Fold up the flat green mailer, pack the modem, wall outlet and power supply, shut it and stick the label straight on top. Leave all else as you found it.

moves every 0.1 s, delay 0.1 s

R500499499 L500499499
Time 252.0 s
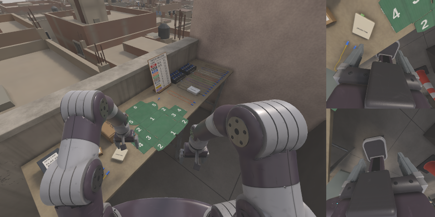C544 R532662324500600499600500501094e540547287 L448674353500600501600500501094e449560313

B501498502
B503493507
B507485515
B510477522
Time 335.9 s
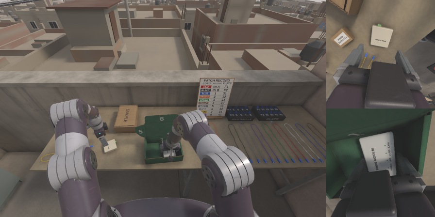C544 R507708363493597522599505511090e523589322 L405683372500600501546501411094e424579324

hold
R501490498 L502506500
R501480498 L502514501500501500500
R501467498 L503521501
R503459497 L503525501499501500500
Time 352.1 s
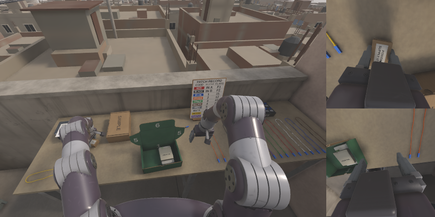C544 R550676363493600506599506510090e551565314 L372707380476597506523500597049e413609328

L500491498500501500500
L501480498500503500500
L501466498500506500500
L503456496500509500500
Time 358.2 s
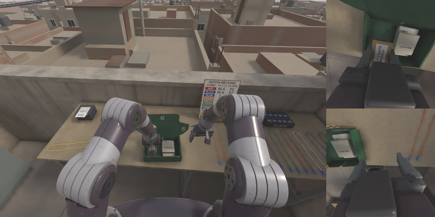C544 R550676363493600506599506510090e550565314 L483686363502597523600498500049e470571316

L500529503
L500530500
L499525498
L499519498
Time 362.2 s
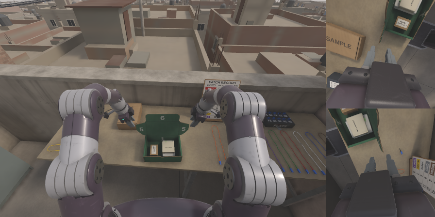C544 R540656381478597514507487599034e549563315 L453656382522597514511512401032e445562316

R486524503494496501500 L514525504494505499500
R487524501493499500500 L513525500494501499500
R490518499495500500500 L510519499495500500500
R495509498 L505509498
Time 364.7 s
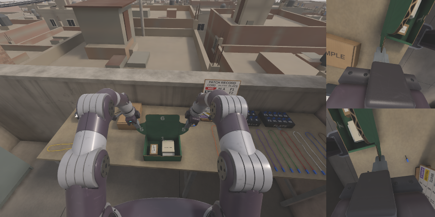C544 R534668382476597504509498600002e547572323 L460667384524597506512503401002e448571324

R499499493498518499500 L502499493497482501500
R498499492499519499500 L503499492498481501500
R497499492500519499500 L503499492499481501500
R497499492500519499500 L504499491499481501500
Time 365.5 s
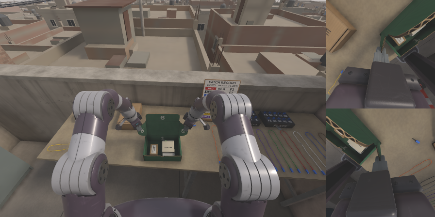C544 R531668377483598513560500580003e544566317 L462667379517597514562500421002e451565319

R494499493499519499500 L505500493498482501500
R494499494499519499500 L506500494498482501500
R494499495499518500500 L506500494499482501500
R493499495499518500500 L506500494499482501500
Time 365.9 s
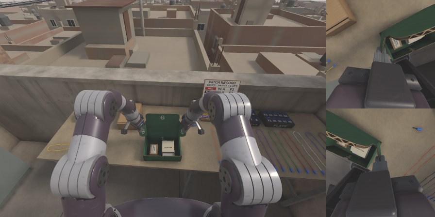C544 R529668375488598516580500561003e541564315 L464667377512598517581500441002e453563317

R493499495499518499500 L506500495498482501500
R493499496499519499500 L507500495498481501500
R493500496499518500500 L507500496498481501500
R493500496499518500500 L507500496498482501500
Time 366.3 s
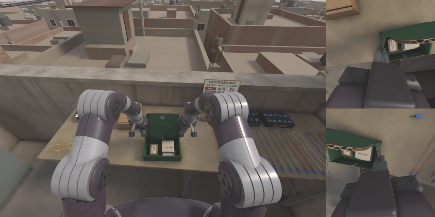C544 R527668373493598518593500536003e538563313 L467667375507598519594500466002e457562315

R492500497499518500500 L507500497499482500500
R492500497499519500500 L507501498499481500500
R492500498499519500500 L507501498499481500500
R493500498499517500500 L506501499499483500500
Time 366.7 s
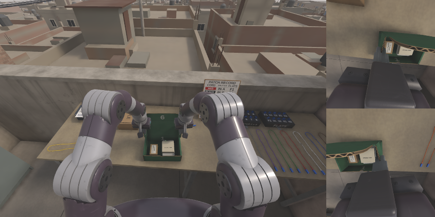C544 R523668373499598519600500510003e535562313 L470666374501598519600500493002e460562315

R493500499499515500500 L505501499499485500500
R495500499499512501500 L504501499499488500500
R496500499499509501500 L502501499499491500500
L501501499499495500500
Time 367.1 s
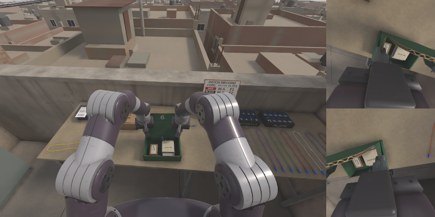C544 R521668372502598518600500490002e532563313 L472666375498598518599500512002e463562315

hold
hold
hold
L500499499500500500500
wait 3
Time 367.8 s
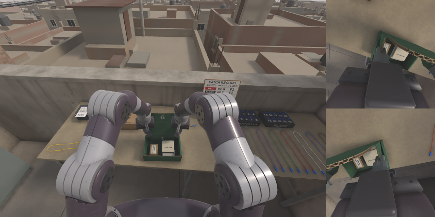C544 R521668372502598518599500488002e532563313 L473666374497598518599500515002e463562315

R500500499500500500535 L499499499500500500535
hold
hold
hold
R500497499500499500500
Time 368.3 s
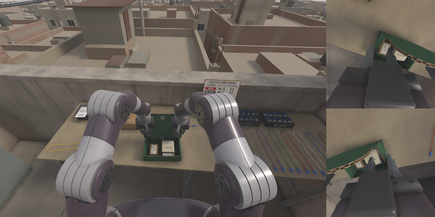C544 R521668372502598518599500488038e532563313 L473666374497598518599500515037e463562315

R501493499500496500500 L499496500500503500500
R502486499500494500500 L497492501499507500500
R502474500500492500500 L495485502499511500500
R500463500501493500484 L493477502500510499503
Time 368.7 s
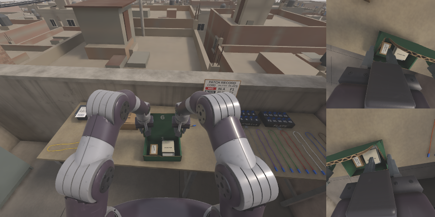C544 R521665372502598517600500492038e533562312 L472665375498598518600500510037e462562314

R494453500504496502500 L493466502500504497500
R487449501507498503476 L492463502500497494507
R478451507509499503500 L489475503500492490500
R472461515509499503500 L486488504500488487506
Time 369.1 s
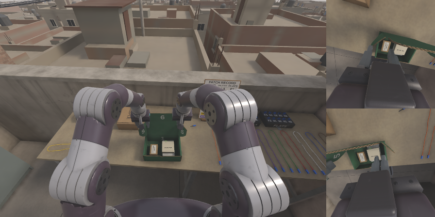C544 R519647373498597523600502500000e535553303 L469653376504598518600496503046e458556310

R471478523506500502500 L484494505499487486500
R475493525503500501500 L484495507499487487504
R484506517 L487497509499487487500
R493511505501500500500 L491499511498486488500
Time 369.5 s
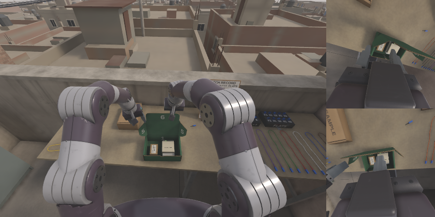C544 R508637382495595532600505501000e531553303 L463649379519596519595477520056e451555310

R498511494 L496502513497486489500
R500509486 L499504515496486490500
R501508480 L500505516496487490500
R501511476 L500505515497488492500
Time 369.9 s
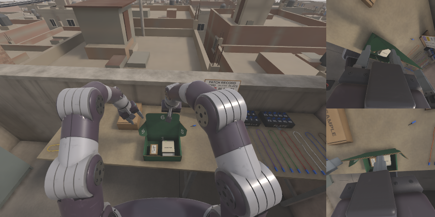C544 R506641381495594532600505501000e530554304 L460650384531593519584463540056e446560315

R500517474497500500500 L500504511498491494500
R500525476494500500500 L500501506499495496500
R500530483493500500500 L500500502500498498500
R501533491493500500500
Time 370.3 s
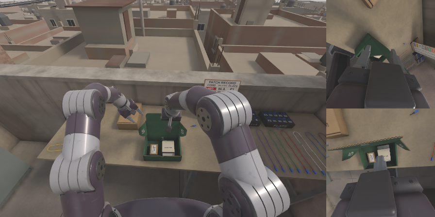C544 R506649371496596529600505500000e529553301 L460652390538590520574458552056e444564319

R501533500494500501500
R501532507495500501500
R501529515497500500500
R502520509
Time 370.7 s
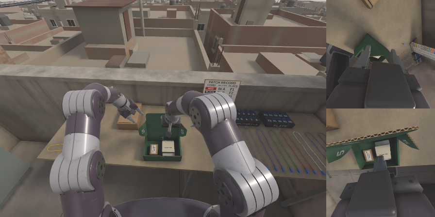C544 R506663371495598520600505500000e527561309 L460652390538590521574457552056e444564319

R503502486499500500500
R506483469500501502510
R511465470501504506500
R517457482501508510521 L501498498
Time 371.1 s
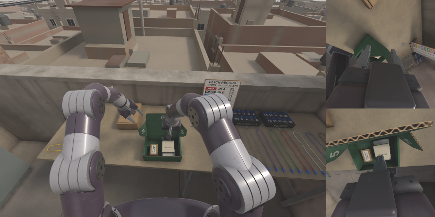C544 R507665367495598518600506499002e528561308 L460652389538590521574457552056e444564318

R521459497501511512500
R524471510500513513509
R525486521498514512500
R525499526496515511510
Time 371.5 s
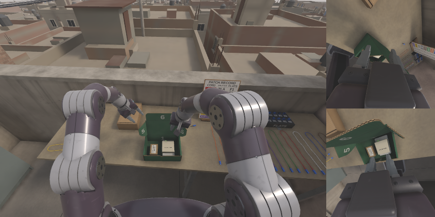C544 R515650366482596522596522485032e537551300 L460652390538590521574457552056e444564319

R525505528495515511500
R525505528495516511509 L501501498499500500500
R525505527495516511500 L502505498498500500500
R521508525495515510505 L504510497497500500500
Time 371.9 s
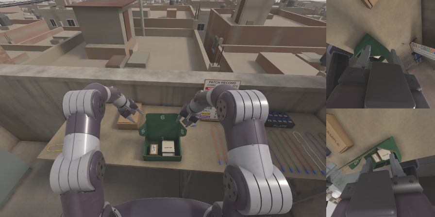C544 R525651377471593520586535462051e544557308 L460652390538590520574457553056e444565319

R514516519494512508500 L506515496495500500500
R505521511492508505500 L506517496494500500500
R498522503492504502500 L505515497495500500500
R495517498495501500500 L503509498496500500500
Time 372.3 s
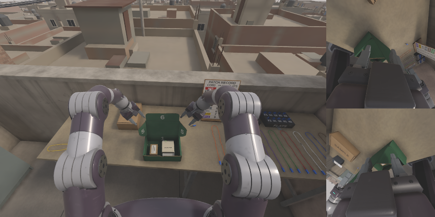C544 R531657386463591516573540444056e549566318 L462658389538591514574461555056e445569322

R496508497498500500500 L502504497
hold
hold
hold
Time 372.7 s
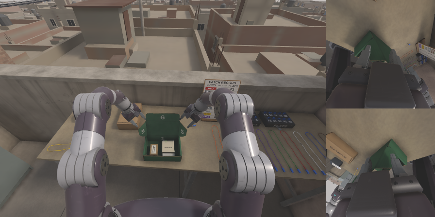C544 R530662385463592512572537442056e549569321 L463661388538592511574463557056e445571324

R502493498502498498494
R504484496504497496479
R507473493506495495500
R509466491508492493487
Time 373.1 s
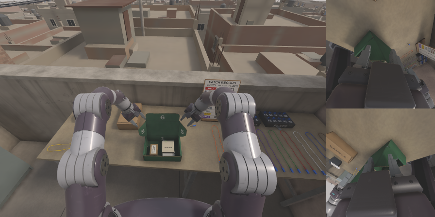C544 R531659385465593514575537444035e549567319 L463661388538592511574463557056e445571324

R506463492508490491500
R500464493508488490489
R493469495507487489500
R488473497505486489489
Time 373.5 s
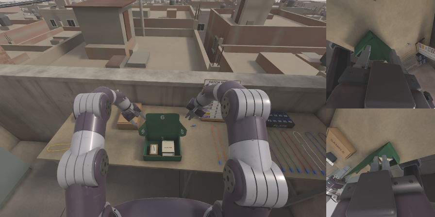C544 R533645382473594521585533459011e547557310 L463661389538592511574463557056e445571324

R484477499504486489500
R481480500504486489500
R472488502502486489500
R463496504500487490500
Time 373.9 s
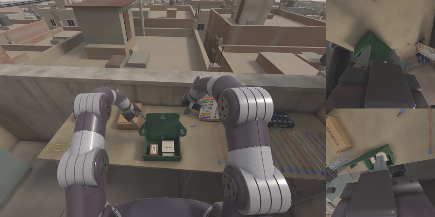C544 R527635382484596523596521480000e542552304 L463661389538592511574463557056e445571324

R462502505499488491500
R467505505498490492500
R478508503498494495500
R488510501498497498500
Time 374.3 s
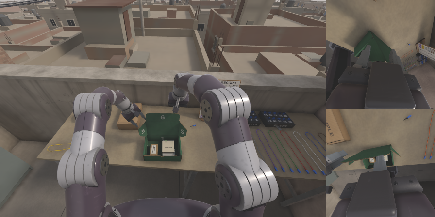C544 R512635384494598520600507497000e533556309 L463661389538592511574463557056e446571324

R496507500
R500503499499500501500
hold
hold
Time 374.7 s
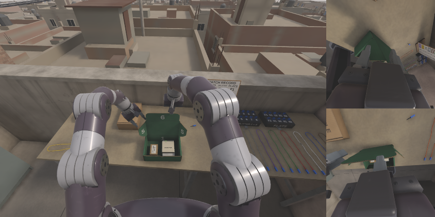C544 R509638385495598517600505500000e530559311 L463661388538592511574463557056e445571324

R500501499500500500500
R500503500
R500504501499500500500
R500504501
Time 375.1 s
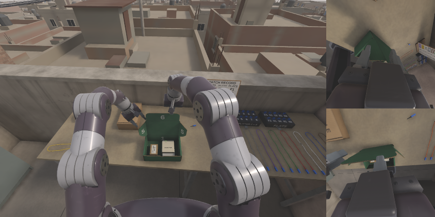C544 R509639385495598517600505500000e530559312 L463661389538592511574463557056e446571324

R500502500499500500500
R500501499
L500499499
hold
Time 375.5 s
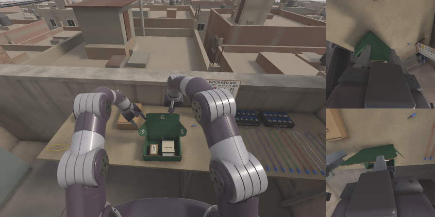C544 R508640386495599516600505500000e530560313 L463661389538592511574463557056e445571324

hold
R500501495
R500501490499500500500
R500502487
R500503486498500500500
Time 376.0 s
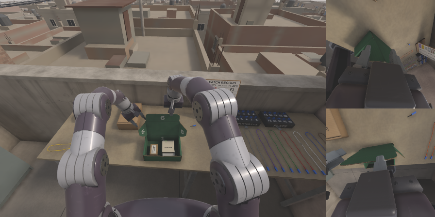C544 R508640383496599515600505500000e530559312 L463661389538592511574463557056e445571324

R500504485
R500505484500500501500
R500507484501500501500
R500510485502500500500
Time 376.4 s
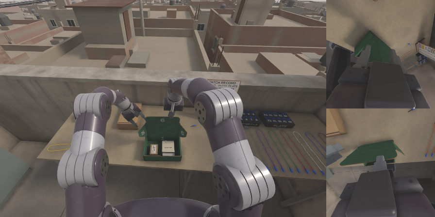C544 R508641378495599515600505500000e531557309 L463661389538592511574463557056e445571324

R500513488502500499500
R500515490502500500500
R500515494501500500500
hold
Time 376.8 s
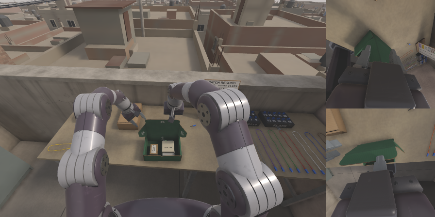C544 R508642375495598520600505500000e531554306 L463661390538592511574463557056e445571326

hold
hold
hold
hold
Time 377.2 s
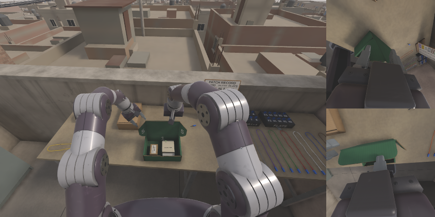C544 R508644374495598519600505500000e531554305 L463661389538592511574463557056e445571324

R499507494502500500500
R498513491504500500500
R497521488505500500500
R498526487504500500500
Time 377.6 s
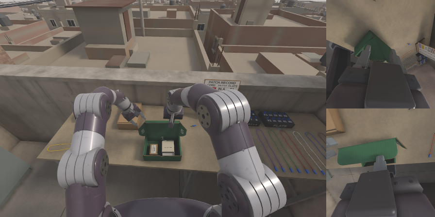C544 R508647372496597523600504500000e530554304 L463661389538592511574463557056e445571325

R499531491500500501500
R500533497496500501500
R501533505495500500500
R501530510496500500500
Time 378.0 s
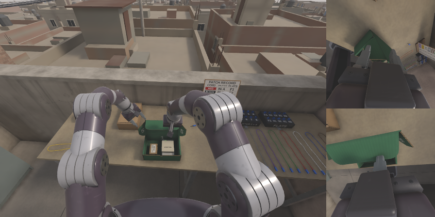C544 R508660369495598522600505500000e529557306 L463661389538592511574463557056e445571325

R501522507
R500511499499500500510
R501494482500501501506
R503478469500502503510
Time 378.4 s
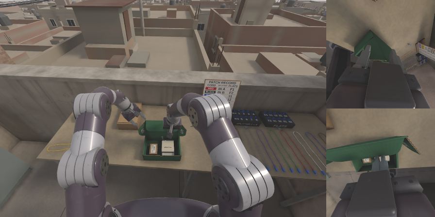C544 R508667370495598518600505500009e528563312 L463661389538592511574463557056e446571324

R509464474501505507500
R516457489501508510511
R521464504500511512500
R523478514499513512509
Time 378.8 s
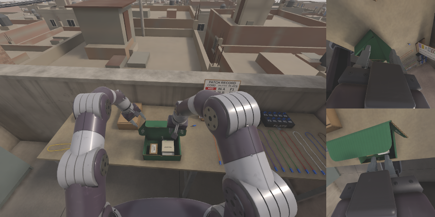C544 R512653363486597521598516491025e534553301 L463661389538592511574463557056e445571325

R524491521497515512500
R524500524496515511510
R524504525496515510500
R524505525496514510509
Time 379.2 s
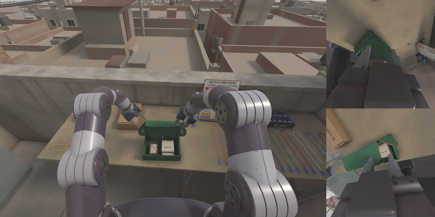C544 R522650372474594520590531470044e541554303 L463661389538592511574463557056e445571324

R523505526496515510500
R522506525496514510503
R514513518494511507500
R505521510492508505500
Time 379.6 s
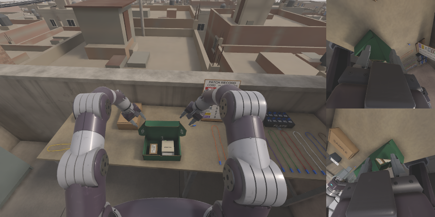C544 R531653383465591520577541450056e548560313 L463661389538592511574463557056e445571324

R498523503492504502500
R495518499494502501500
R495510497
R498503498
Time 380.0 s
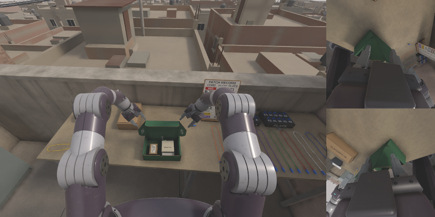C544 R530662385463592512572537441056e549568320 L463661388538592511574463557056e445571324

hold
hold
R494500496499500500500 L503501494499500500500
R486502494498500500500 L506502490498500500500
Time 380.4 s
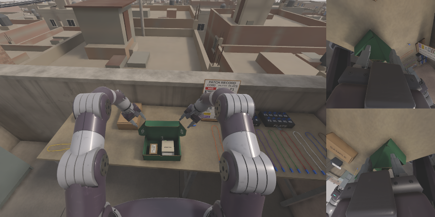C544 R530662385463592512572537441056e549569321 L463661388538592511574463557056e445571324

R478502495498500500500 L514501492
R473501498 L521500496499500500500
R475500500499500500500 L522500499
R480500499 L518501498499500500500
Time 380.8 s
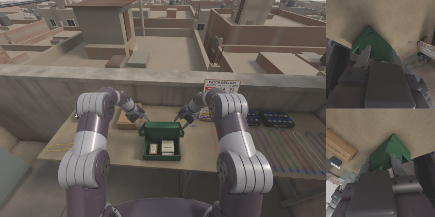C544 R520663383463592510572535440056e545569321 L470662386538592509574464558057e448570323

R488503493499500500500 L511504492498500500500
R495508484498500501500 L504508484498500500500
R498513476497500501500 L501512476497500500500
R499515472497500501500 L500514471497500500500
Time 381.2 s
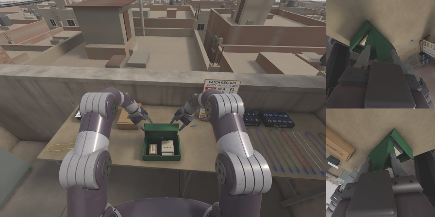C544 R516665379463593507572533440056e542569321 L473664382537593506574467558057e451570323

R499513474497500500500 L500513473497500499500
R500510479497500500500 L500510478497500499500
R500506487 L500506488
hold
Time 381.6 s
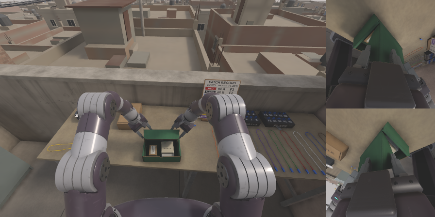C544 R516670371463593504572531439057e542568319 L473669373538593502574469560057e451568321

L501499498500500500497
R500500498
R500500498
L500499499
hold
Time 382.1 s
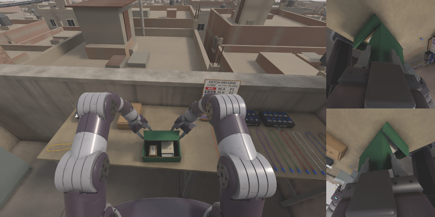C544 R516670370463593503572531438057e542568318 L473669372537593502574469560054e451568321

hold
hold
R499505491499500500500 L500502494
R498511484 L500506489499499500500
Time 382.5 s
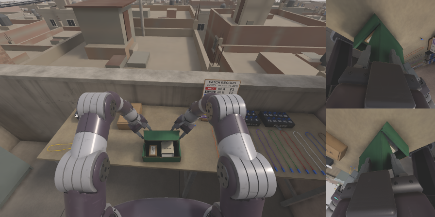C544 R516670370463593503572531438057e542568318 L473670372537593502574469560054e451568321

R498518480498499500500 L500510484
R498522479 L500512483498499500500
R499523483498499500500 L500516483
R499520487 L500517486
